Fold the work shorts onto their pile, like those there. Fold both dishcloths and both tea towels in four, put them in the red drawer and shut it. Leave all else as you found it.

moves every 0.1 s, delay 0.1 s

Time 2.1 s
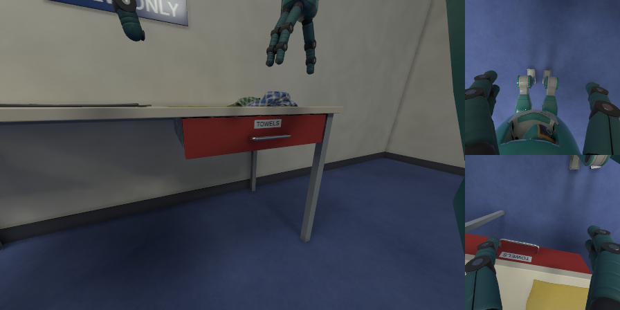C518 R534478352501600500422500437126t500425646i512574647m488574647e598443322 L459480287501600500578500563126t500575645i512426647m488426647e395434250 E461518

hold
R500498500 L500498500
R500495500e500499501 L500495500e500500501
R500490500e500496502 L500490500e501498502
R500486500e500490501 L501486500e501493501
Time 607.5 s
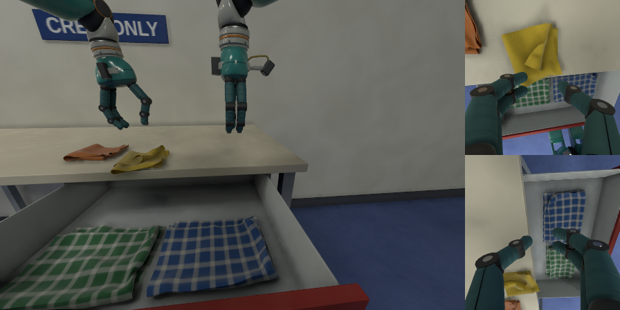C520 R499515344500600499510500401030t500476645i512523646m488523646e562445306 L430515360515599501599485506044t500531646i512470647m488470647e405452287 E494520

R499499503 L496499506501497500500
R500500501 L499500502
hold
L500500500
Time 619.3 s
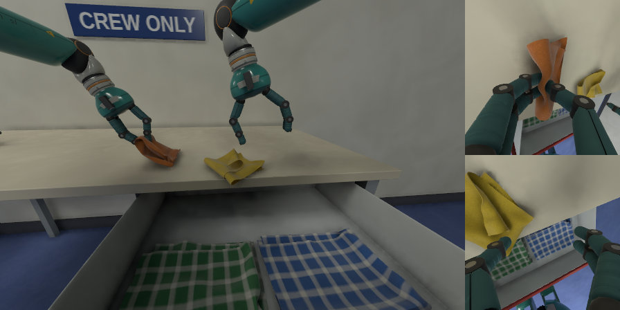C520 R518520346534594496593466488094t500444646i512555647m488555647e559449307 L433528363548587512585451520000t500509647i512494647m488495648e395466283 E494520

L503490491503489493500e476490480
L503491489503488492500
L503493488503488492500
L504495487503487493500
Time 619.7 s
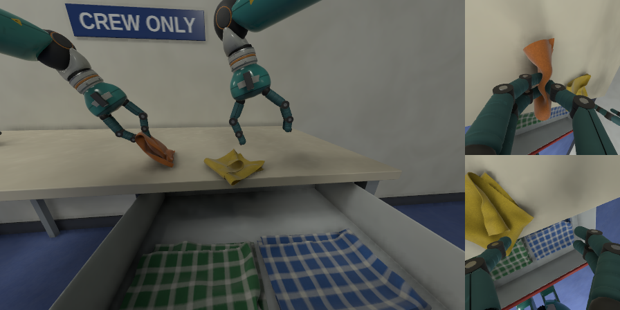C520 R518520346534594496593466488094t500444646i512555647m488555647e559449307 L435525360553582523576443532000t500509647i512494647m488495648e386463275 E494520

L505496486503487494500
L507497485503487496500
L509498484502486497500
L511499483502485497500
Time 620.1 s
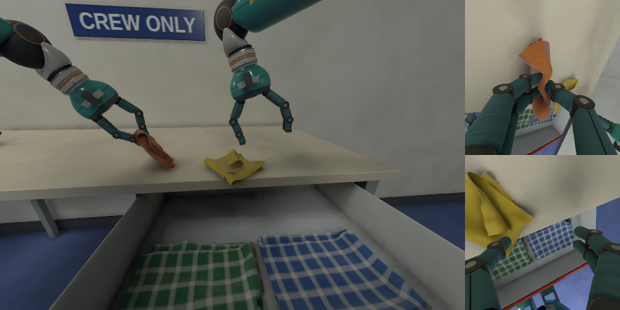C520 R518520346534594496593466488094t500444646i512555647m488555647e559449307 L438523353553575539561434544000t500509647i512494647m488495648e376458264 E494520

L512498484502486498500
L512498484502487498500e501478495
L511499485501488498500e501482496
L512500485500488498500e499493497
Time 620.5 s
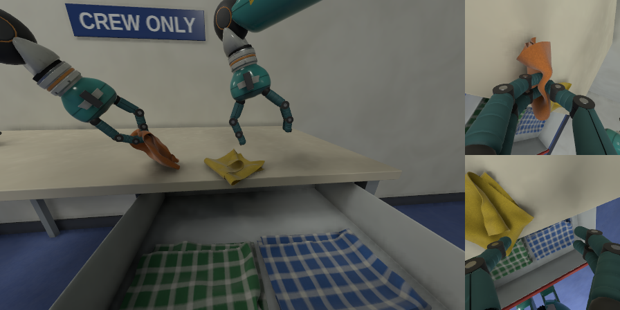C520 R518520346534594496593466488094t500444646i512555647m488555647e559449307 L442522347546573551550431552000t500509647i512494647m488495648e375451260 E494520

L512501485501487499500e496504497
Re501501500 L513500486501486499500e497509499
L514500485501485499500e500512503
L516499485501485499500e504511508
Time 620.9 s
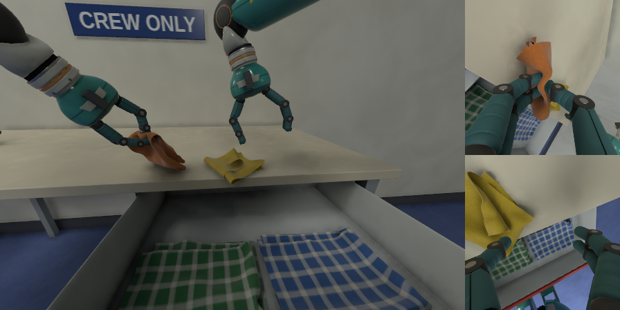C520 R518520346534594496593466488094t500444646i512555647m488555647e559449307 L448522339536571560537430561000t500509647i512494647m488495648e374452260 E494520

L517502484501485499500
L518500484501485500500
L519501483501485500500
L520502482501485499500
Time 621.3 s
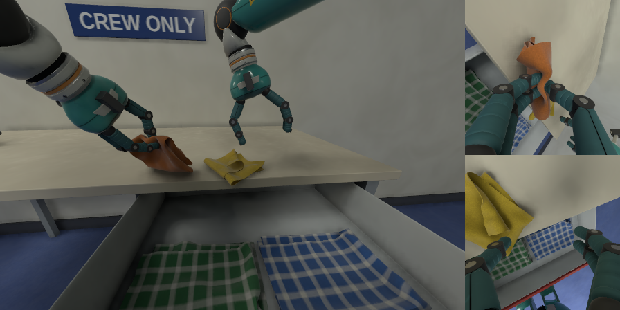C520 R518520346534594496593466488094t500444646i512555647m488555647e559449307 L454523333524571567524429567000t500509647i512494647m488495648e377456264 E494520

L520504479501486499500
L522505477500487500500e530512530
L524508476500487500500e537514533
L525511474500487500500e543516533
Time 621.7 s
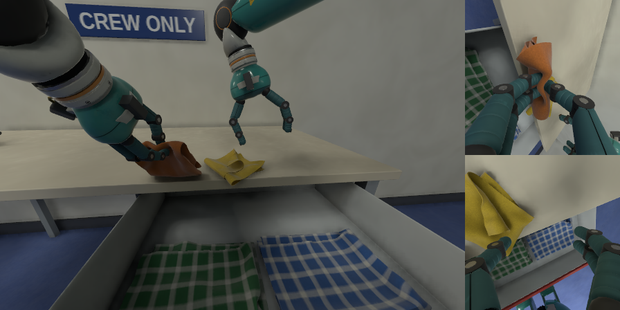C520 R518520346534594496593465488094t500444646i512555647m488555647e559449307 L465524322508570571507428569000t500509647i512494647m488495648e391464279 E494520

L523514474500487500500e546519530
L520515476500489501500e544522524
L516519480499492501500e537518518
L512523484499495500500e532508513
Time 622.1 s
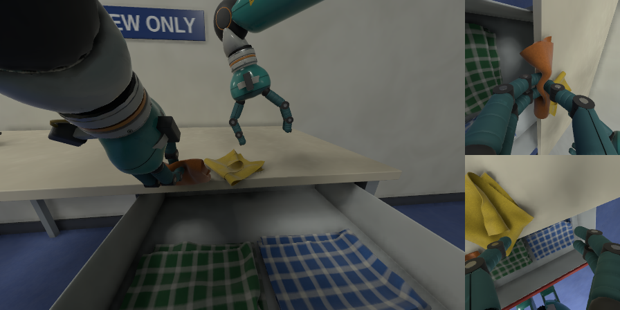C520 R518521346534594496593466488094t500444646i512555647m488555647e559449307 L473530312496570571496428570000t500509647i512494647m488495648e405471288 E494520

L509528486e528502510
L508531487499500500500e527501509
L506533488498500500500e525502507
L504533490497500500500e518510504
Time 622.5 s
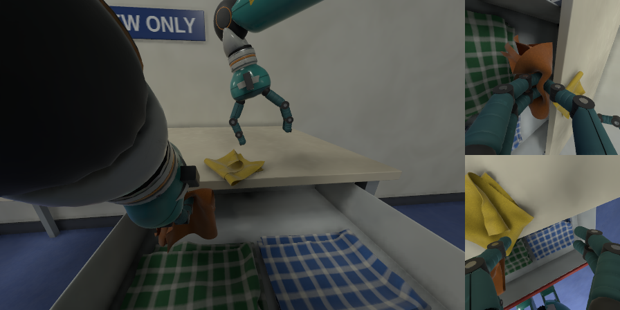C520 R518520346534594496593466488094t500444646i512555647m488555647e559449307 L478542306493571570493429570000t500509647i512494647m488495648e419473294 E494520

L503532491496500499500e509517500
L502531491495500499500e504521498
L501522494e502515498
L500515496498500500500
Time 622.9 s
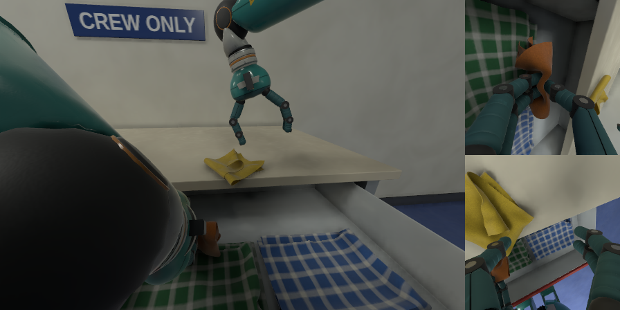C520 R518520346534594496593466488094t500444646i512555647m488555647e559449307 L479556302493574567492433574000t500509647i512494647m488495648e424479294 E494520

L500506498
hold
L500500500
hold
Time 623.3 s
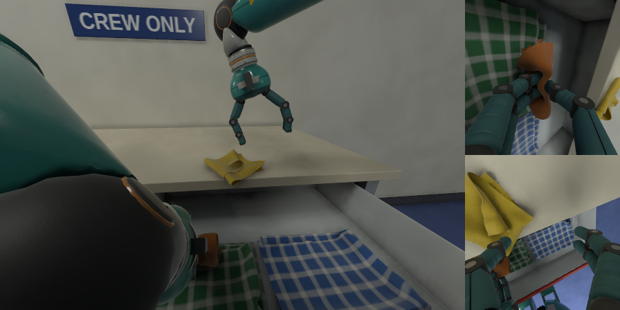C520 R518520346534594496593466488094t500444646i512555647m488555647e559449307 L479560300493575566492434575000t500509647i512494647m488495648e424482294 E494520

L500500499499500500500
L500501495498500500500
L501503491496500499500
L502506486494500499500
L502508483492500499500
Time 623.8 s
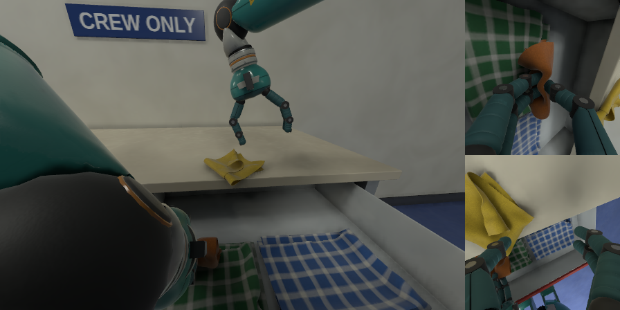C520 R518520346534594496593466488094t500444646i512555647m488555647e559449307 L479561298493577563492437577000t500509647i512494647m488495648e424483293 E494520

L502509483491500499500
L501510484491500499500e499502499
L502511484490500499500
L502511485489500499500
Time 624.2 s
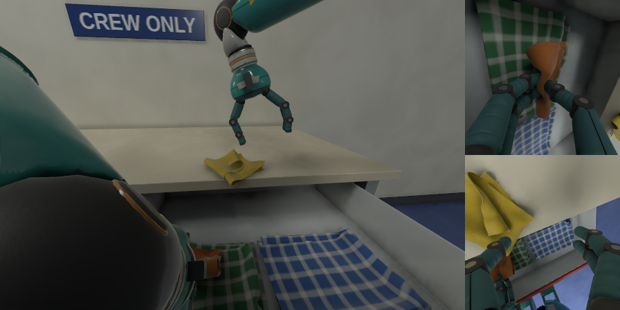C520 R518520346534594496593466488094t500444646i512555647m488555647e559449307 L480565290495585553491447584000t500509647i512494647m488495648e423485293 E494520

L501513487488500499500
L501513489488500499500
L501510492491500499500
L500506495494500499500
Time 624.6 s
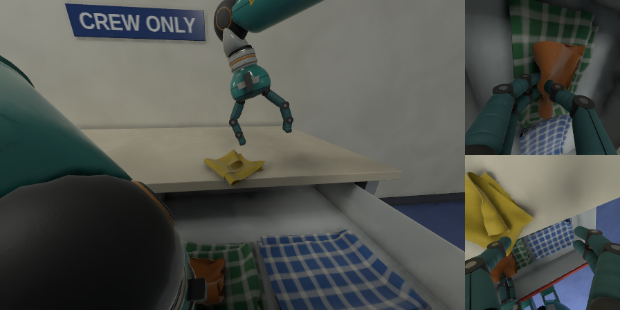C520 R518520346534594496593466488094t500444646i512555647m488555647e559449307 L481570284496593537490463592000t500509647i512494647m488495649e421487292 E494520

hold
hold
hold
hold
L500501500497500500500t500488494i500508496m500511494
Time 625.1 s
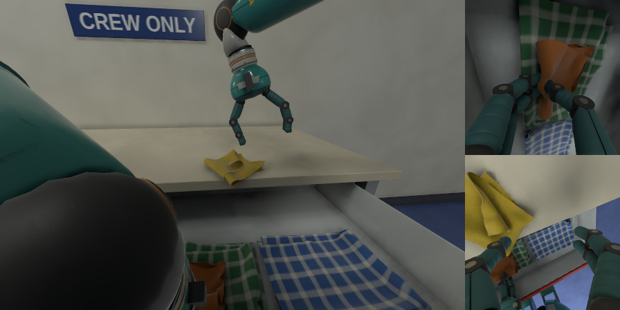C520 R518520346534594496593466488094t500444646i512555647m488555647e559449307 L481572283497595532490468594000t500509647i512494647m488495649e420487291 E494520

L500502500495500500500t500497497i500500498m500502497
L500502500494500500500t500510498i500488499m500488498
L500501499493500499500t500517500i500483500m500482499
L500500499493500499500t500517500i500483500m500481499e496493501
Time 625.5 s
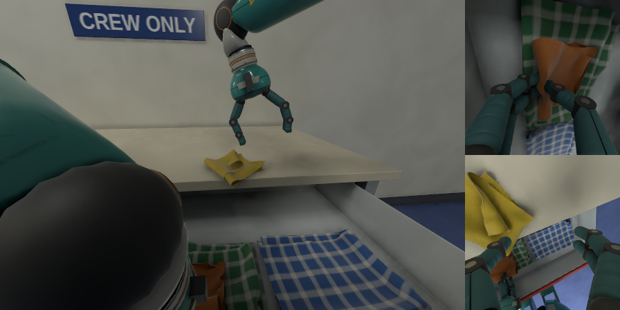C520 R518520346534594496593466488094t500444646i512555647m488555647e559449307 L481573282497597525490475596007t500513645i512488646m488490647e418486291 E494520

L500500499494500499500t500509500i500490500m500489500
L500500499494500499500t500503500i500496500
L500500499493500499500
L500500499493500500500
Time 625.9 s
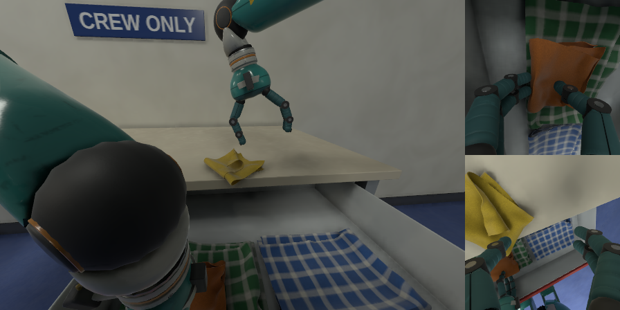C520 R518520346534594496593466488094t500444646i512555647m488555647e559449307 L481573282498599516489484598033t500526645i512476646m488476646e416484291 E494520

L500500498494500500500
hold
hold
L500493498499500499500
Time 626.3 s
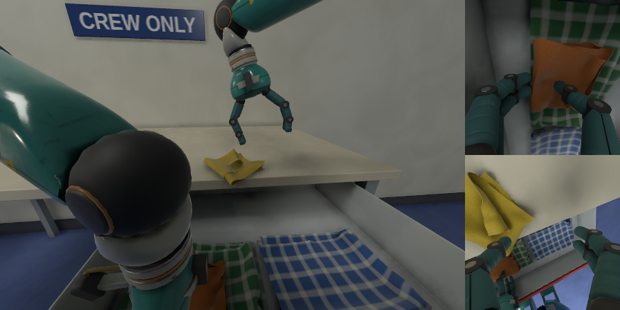C520 R518520346534594496593466488094t500444646i512555647m488555647e559449307 L481573281499600508489492599033t500526645i512475646m488475646e415483291 E494520

L500485497498500499500
L500476499498501500500e498480502
L500470501498502500500e498474503
L500467504499503500500
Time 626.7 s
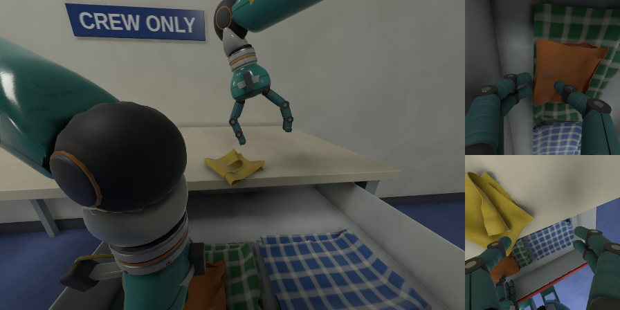C520 R518520346534594496593466488094t500444646i512555647m488555647e559449307 L481567280499600506490494599033t500526645i512475646m488475646e414479291 E494520

L499467506499503500500
L498467509500504500500
L497470510500506500500
L497472512500507501500
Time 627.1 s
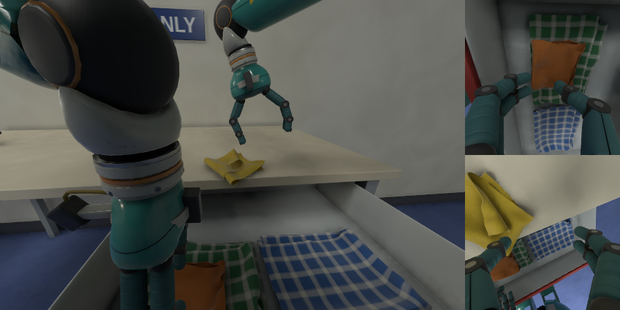C520 R518520346534594496593466488094t500444646i512555647m488555647e559449308 L480550283500600505496495600033t500526645i512475646m488475646e410465291 E494520

L497473515499508501500
L496473519499509500500e492477494
L495474521500508500500
L497481518500506500500
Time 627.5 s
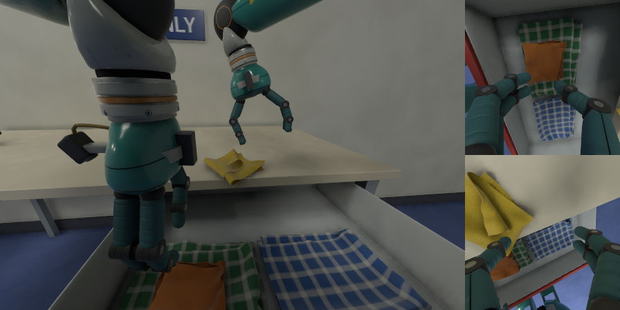C520 R518520346534594496593466488094t500444646i512555647m488555647e559449307 L479538291500600505509495599033t500526645i512475646m488475646e407455289 E494520

L498489512500504500500
L499495506500502500500
hold
L500500500
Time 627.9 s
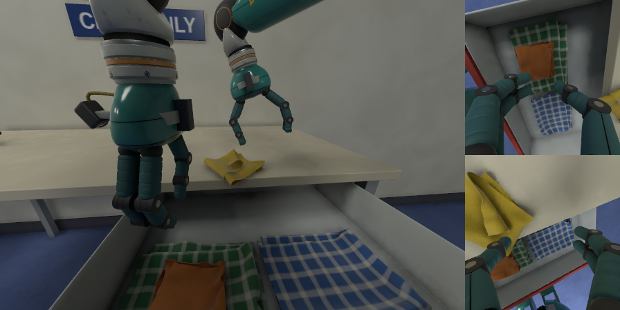C520 R518520346534594496593466488094t500444646i512555647m488555647e559449307 L478533295501600505514495599033t500526645i512475646m488475646e406454288 E494520

hold
R502500500t500505500i500496500m500496500 L500499501500501500500t500504500i500496500m500495500
R508499499501503501500t500512500i500488500m500488500 L500496506501504500500t500505500i500495500
R516497497502507503500i500488500 L501493513502507500500
R525496495503511504500t500508500i500488500m500488500 L502489521502510500500m500498500
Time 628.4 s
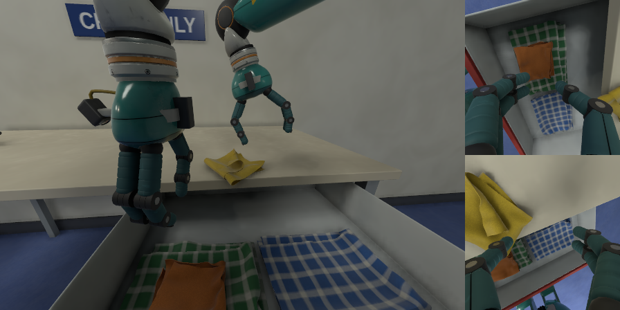C520 R520520345534594496593466486084t500449646i512550647m488551647e561449307 L478533296501600505517495598039t500529646i512473647m488472647e406453288 E494520

R532495494504514505500t500504500i500488500m500488500 L503487527502513499500
R533495493505515505500t500504500i500488500m500488500 L503487530502515499500
R533496491505515505500t500506500i500488500m500488500 L504488532503516499500
R531496490504515505500t500511500i500488500m500488500e538491485 L504491533503516500500e505497502
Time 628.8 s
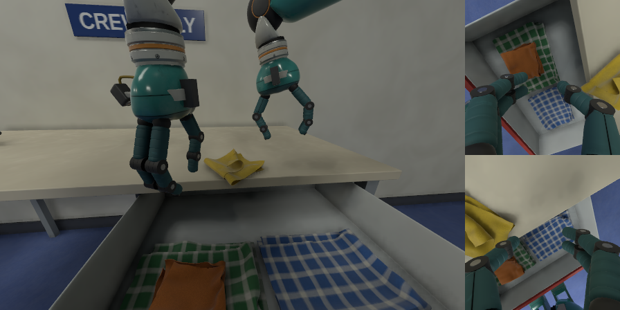C520 R533518343526596496590474466061t500457646i512535647m488536647e578446304 L479527307503600508535491593043t500531645i512470647m488470647e406452287 E494520

R529497490504515505500t500512500i500495500m500495500 L504494534503515500500e507498503
R527497490503515504500t500512500i500495500m500495500 L505495534502514499500
R527498489502515503500t500501500 L505496536501513499500
R525498488502514503500t500503499i500493499m500493499 L505497537501512499500
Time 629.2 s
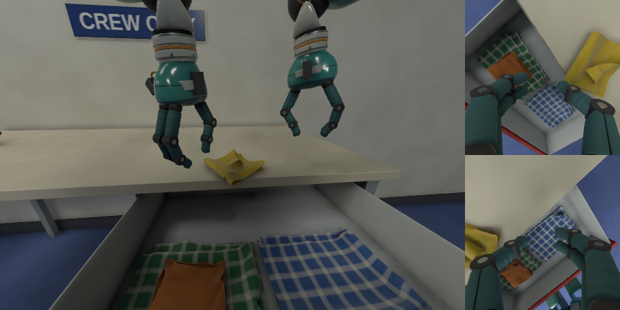C520 R545517338518598498582484445039t500470646i512525647m488526647e594443297 L481524323507599510556488582043t500531645i512470647m488470647e409452289 E494520

R524498487502514503500i500499500m500499500 L506498538501513499500
R523498486502514503500t500506499i500498499m500498499 L506498539501513499500
R521499487502513503500t500502500i500501500m500501500 L507499538501512499500
R515499490502510502500i500499500m500499500 L505499530502509499500
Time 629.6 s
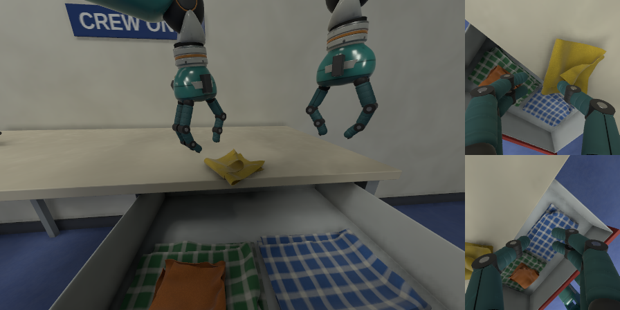C520 R556516332513599498568490427032t500473645i512522646m488522646e606442289 L484523340510599509570486570043t500531645i512470647m488470647e417456292 E494520

R509500493501507501500t500503499i500497499m500496499 L503500520502506499500
R504500496t500501500i500500501m500499500 L501500510501503499500
Rt500504499i500498499m500498499 L501500503
Rt500500501i500503501m500503501
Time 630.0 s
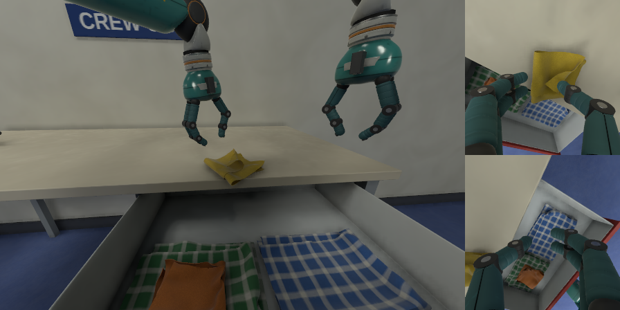C520 R561516329510599499560493420027t500476645i512520646m488520646e611442284 L486523349513599509577484562043t500531645i512470647m488470647e422458294 E494520

Rt500500501i500502500
Lt500499500i500501500m500501500
Rm500501500 L500504499500501500500
L501510498500502500500
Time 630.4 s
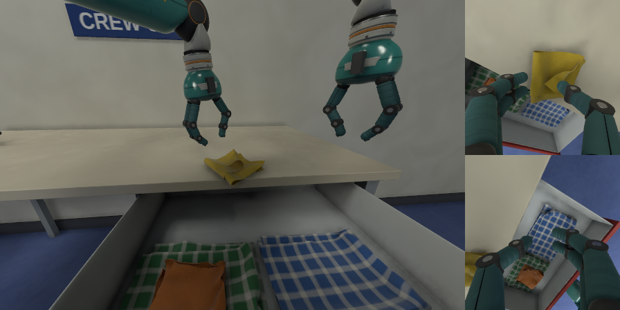C520 R561516329510599499560493420029t500476645i512522646m488522647e611442284 L486523349513599510577484562042t500530645i512471647m488471647e422458294 E494520

L502516498500503500500
L503520497500503500500
L502522497500503500500
L501522498501503500500
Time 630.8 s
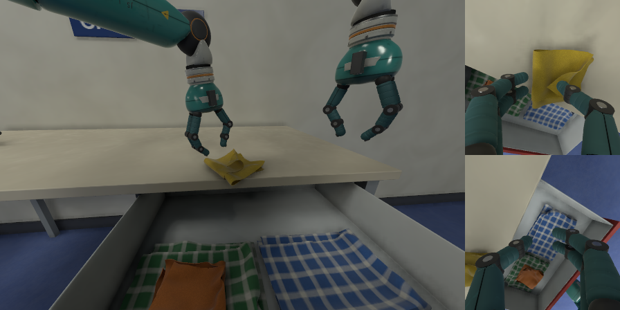C520 R561516329510599499560493420029t500476645i512522646m488522646e611442284 L487532348513599509580484558042t500530645i512471647m488471647e423463295 E494520

L500522499
L501520500500501500500
L500516500
L500510500
